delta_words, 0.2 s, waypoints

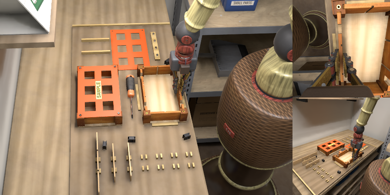R 186 1152 1051, 1 100 0, -99 1 -10, 7. Base. Camera 1208, 4 75 66, 100 -5 0

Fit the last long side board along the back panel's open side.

R down 2 tipaway 0 close 7 B500500500
